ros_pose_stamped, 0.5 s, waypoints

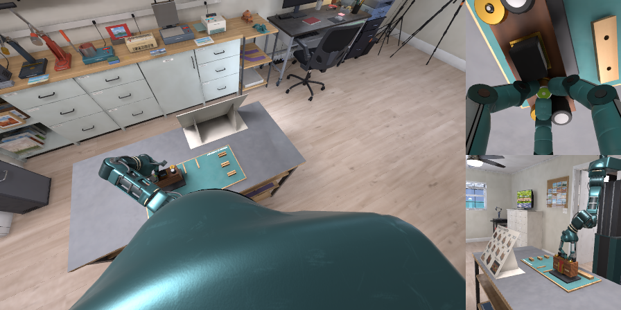R 500 236 140, 1 0 -100, -72 69 -1, 11, tips 0 -14 151, 13 7 151, -12 7 151. Base. Camera 90 -24 858, 46 -17 -87, -35 -94 0
pose: {position: {x: 0.4996, y: 0.2362, z: 0.1405}, orientation: {x: -0.394, y: 0.919, z: 0.000, w: 0.006}}
gripper: {position: 0.0113}
thumb: {thumb_x: 0.0000, thumb_y: -0.0137, thumb_z: 0.1514}
index: {index_x: 0.0127, index_y: 0.0073, index_z: 0.1514}
middle: {middle_x: -0.0118, middle_y: 0.0068, middle_z: 0.1514}
base: {forward: 0.0000, left: 0.0000, turn_left: 0.000}

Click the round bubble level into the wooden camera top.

pose: {position: {x: 0.5022, y: 0.2374, z: 0.1385}, orientation: {x: -0.396, y: 0.918, z: 0.001, w: 0.001}}
gripper: {position: 0.0152}
thumb: {thumb_x: 0.0000, thumb_y: -0.0161, thumb_z: 0.1517}
index: {index_x: 0.0140, index_y: 0.0080, index_z: 0.1516}
middle: {middle_x: -0.0130, middle_y: 0.0074, middle_z: 0.1517}
